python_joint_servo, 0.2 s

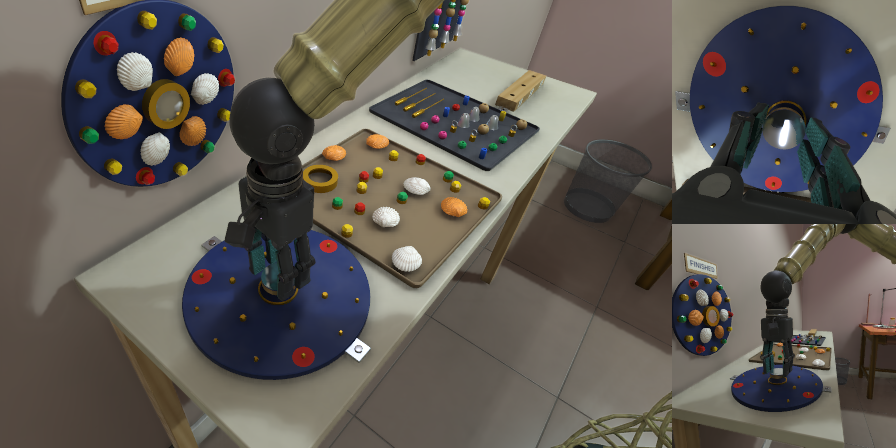R joints 119 -1 32 82 -37 -48 -21, 818 60 54, -1 1 -100, 91 -42 -1, 49. Torso joints 626. Base. Camera 630 418 523, 21 -70 -69, -93 -35 6
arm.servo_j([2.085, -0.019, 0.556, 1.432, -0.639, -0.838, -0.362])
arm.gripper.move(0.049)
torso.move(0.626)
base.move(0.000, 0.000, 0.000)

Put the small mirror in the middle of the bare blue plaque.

arm.servo_j([2.075, -0.023, 0.553, 1.425, -0.646, -0.827, -0.358])
arm.gripper.move(0.046)
torso.move(0.625)
base.move(0.000, 0.000, 0.001)
